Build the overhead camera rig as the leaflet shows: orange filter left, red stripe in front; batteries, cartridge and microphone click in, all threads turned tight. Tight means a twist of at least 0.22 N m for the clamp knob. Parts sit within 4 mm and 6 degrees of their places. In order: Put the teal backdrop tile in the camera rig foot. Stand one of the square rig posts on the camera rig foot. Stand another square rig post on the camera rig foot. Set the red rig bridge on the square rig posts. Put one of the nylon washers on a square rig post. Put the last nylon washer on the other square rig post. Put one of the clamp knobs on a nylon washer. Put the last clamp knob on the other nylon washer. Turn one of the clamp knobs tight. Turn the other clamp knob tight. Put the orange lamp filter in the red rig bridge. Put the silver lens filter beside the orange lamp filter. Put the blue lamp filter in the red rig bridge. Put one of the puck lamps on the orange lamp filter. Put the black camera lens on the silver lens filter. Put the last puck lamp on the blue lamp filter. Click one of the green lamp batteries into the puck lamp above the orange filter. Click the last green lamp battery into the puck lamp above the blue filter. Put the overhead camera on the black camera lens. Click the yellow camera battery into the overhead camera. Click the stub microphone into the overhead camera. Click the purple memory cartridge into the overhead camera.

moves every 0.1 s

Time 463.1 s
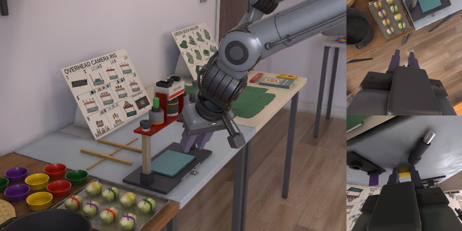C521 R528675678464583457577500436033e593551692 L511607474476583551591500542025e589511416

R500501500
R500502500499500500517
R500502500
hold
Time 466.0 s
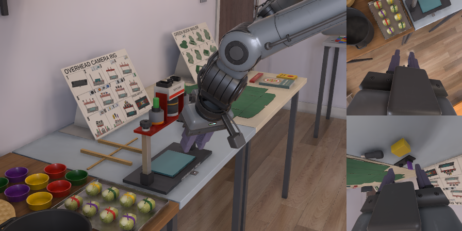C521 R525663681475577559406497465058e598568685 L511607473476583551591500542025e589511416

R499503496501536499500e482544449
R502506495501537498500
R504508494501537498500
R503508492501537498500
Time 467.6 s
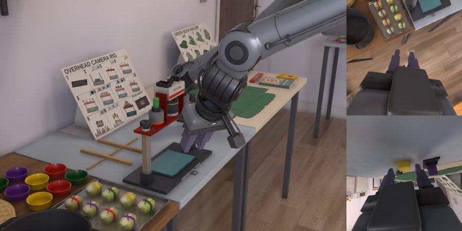C521 R526673675544574551424500565058e571579645 L511607473476583551591500542025e589511416

R499510501
hold
hold
R501500500500500500464
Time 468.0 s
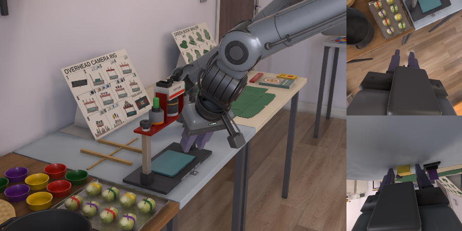C521 R526676675543574551424500565058e569579643 L511607473476583551591500542025e589511416

R501500500
hold
hold
hold
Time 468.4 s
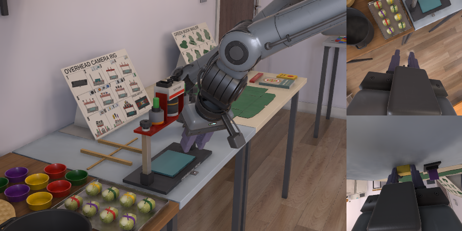C521 R526676675543574551424500565033e569579644 L511607473476583551591500542025e589511416

hold
hold
hold
R499491501499497501500
R498482503498493503500
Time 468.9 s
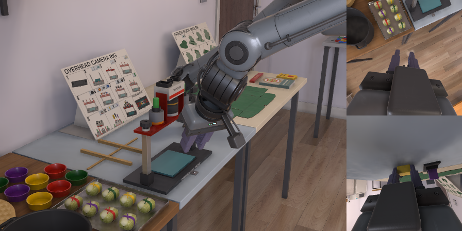C521 R525674675542575551423500563033e571580646 L511607473476583551591500542025e589511416

R497483509496484507500
R496487511493476510500
R495486508489472512500
R494480503484471513500
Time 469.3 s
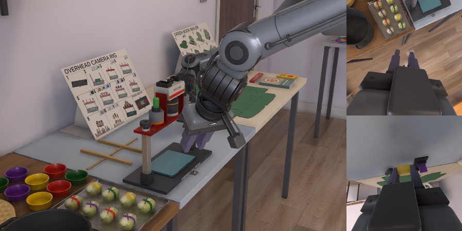C521 R524668679518583553409493541033e590584662 L511607473476583551591500542025e589511416

R492468495478472511500
R491457487474476509500
R490450479473483505500e508481525
R490446473474489502500e488467528
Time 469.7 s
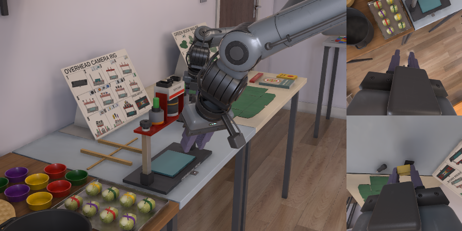C521 R520650674485597518401484505033e602578678 L511607473476583551591500542025e589511416

R489443468474494499500e478448535
R491442464474498496500e475441532
R491443462475501495500e477449521
R490444458476503495500e480460512
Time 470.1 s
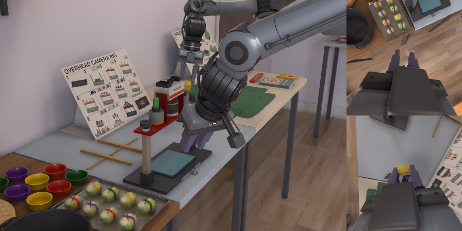C521 R516625658488597481401489506033e594555691 L511607474476583551591500542025e589511416

R489446454478504495500e482468506
R487448451479505496500e483469504
R486451449480507497500e487472503
R485455446481508498500e489478501
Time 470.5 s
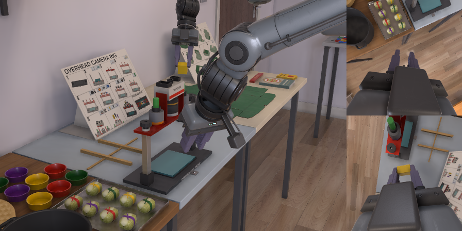C521 R511603638490588453401497516033e587542693 L511607474476583551591500542025e589511416

R484461442482509500500e490485499
R483466439484510501500e490498495
R483474436486511502500e489511490
R482484435489512503500e486518485
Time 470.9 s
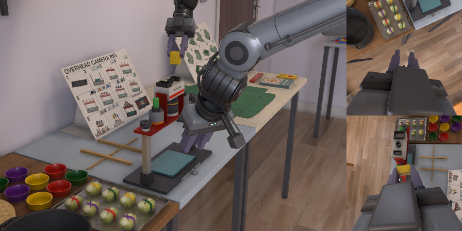C521 R504589611481575436405502531033e582541691 L511607474476583551591500542025e589511416

R482494436492513503500e483522480
R483503438494513504500e482528474
R486507448496511504500
R490508461498509503500
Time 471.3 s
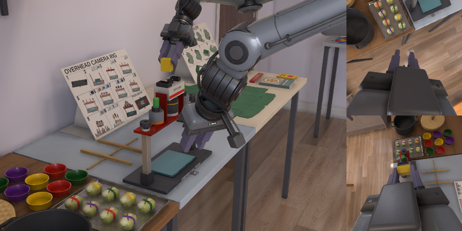C521 R497589585466567434412501547033e574551681 L511607473476583551591500542025e589511416

R494506479
hold
R499500500
hold
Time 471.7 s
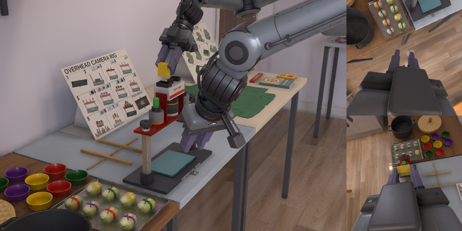C521 R495590580462567436414500551033e572554678 L511607474476583551591500542025e589511416

hold
R499505499500501500500
R499512498
R500513498
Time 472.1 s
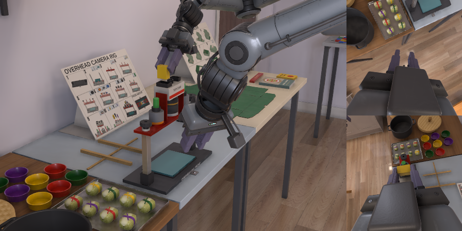C521 R495593579462567436414500551033e572555677 L511607473476583551591500542025e589511416

R501509500
R500507501
R500507500
R500505500
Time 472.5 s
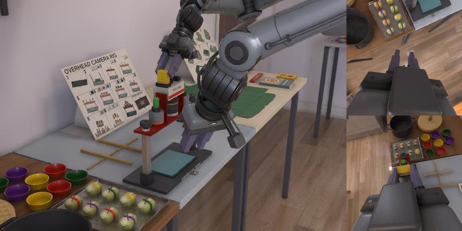C521 R495596579461566436414500551033e573557677 L511607473476583551591500542025e589511416

R501504501501500500500
hold
hold
R501506501
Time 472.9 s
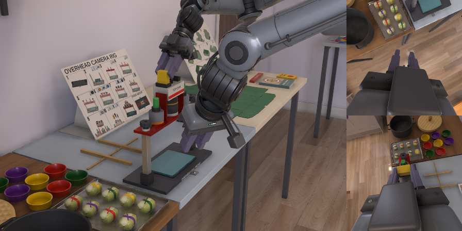C521 R495596579461566436414499551033e574557677 L511607473476583551591500542025e589511416

R502510501
R504512501
R504513501
R504513501
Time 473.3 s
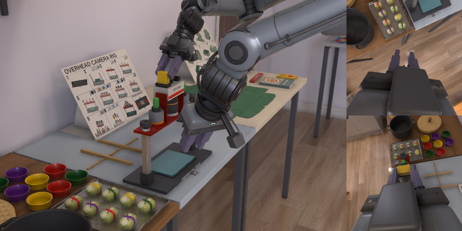C521 R495597579460565435414499551033e575558677 L511607473476583551591500542025e589511416

hold
hold
R506514502
R507516502
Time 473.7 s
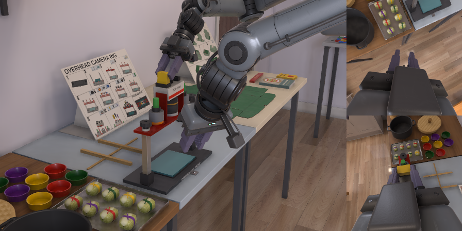C521 R495597579460564434414498551033e575558678 L510607473476583551591500542025e589511416

hold
hold
R507518503
R508520503
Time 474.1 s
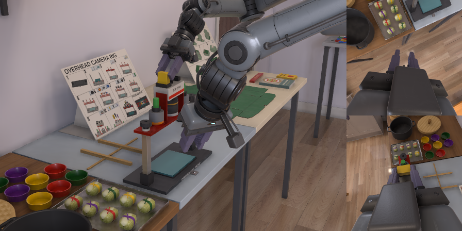C521 R495597579459563434414498551033e576558678 L510607473476583551591500542025e589511416

hold
hold
hold
R508521503
R509523503
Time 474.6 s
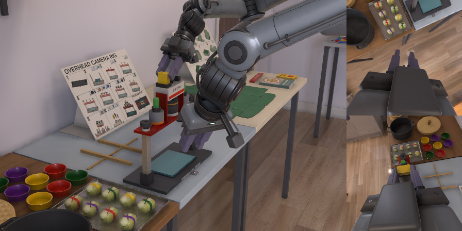C521 R495597579459562434414498552033e577559678 L510607473476583551591500542025e589511416

hold
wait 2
R507520503
hold
R505516502
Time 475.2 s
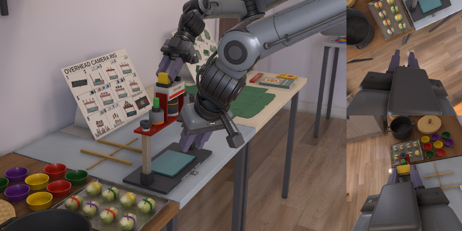C521 R495598579459563434414499552033e577559678 L510607473476583551591500542025e589511416

R503511501
R501505501
R500501501503500497517
R499500500
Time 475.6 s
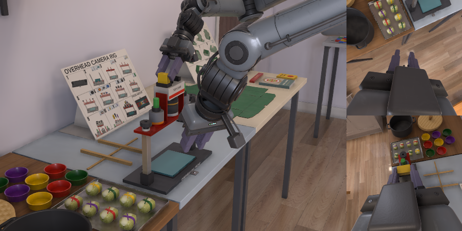C521 R495598579461566435414500552033e575558677 L511607473476583551591500542025e589511416

R500500500
R500500500501500500500
hold
hold
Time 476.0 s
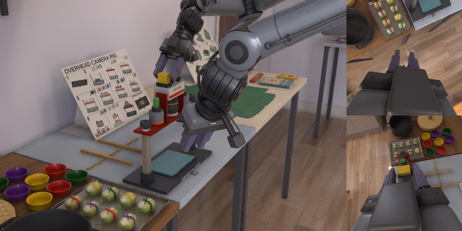C521 R495598579461567436414500551050e574558677 L511607473476583551591500542025e589511416

R500499500
R500492501
R500485501
R500482500
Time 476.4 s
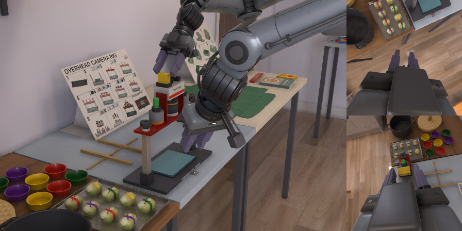C521 R495594580461567436414500552050e573556677 L511607473476583551591500542025e589511416

R501483501500500500496
R506493511501501498500
R511503524502502495500e510490515
R519511538504503492500
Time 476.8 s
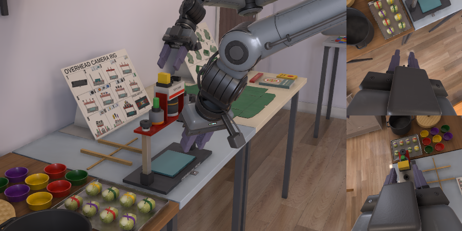C521 R499592587463570439416503554046e575553680 L511607473476583551591500542025e589511416

R523516548505505491500
R525522552507506490500
R525526552508507489500
R523530552509509488500
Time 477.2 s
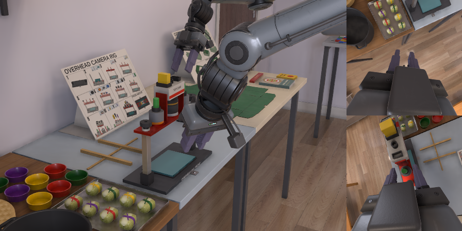C521 R509600607469580448421509561046e586549690 L511607473476583551591500542025e589511416

R522534551510510488500
R521537549511510488500
R520539548511510488500
R519540547512511489500
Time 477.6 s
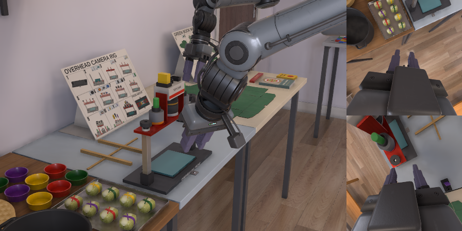C521 R520619632479593468436512576046e594548694 L511607473476583551591500542025e589511416

R519541547512510488500
R519542545512509488500e499502499
R518543544512509488500
R518543545512508487500
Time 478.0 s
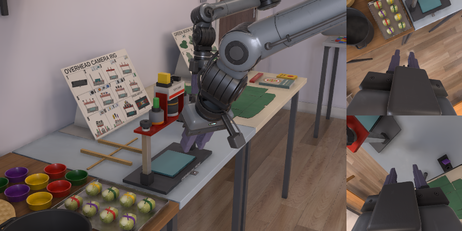C521 R529637652495599487450508586046e594549694 L511607474476583551591500542025e589511416

R519543544512508487500
R519542543511507487500
R519542543511505487500
R518540543510504488500
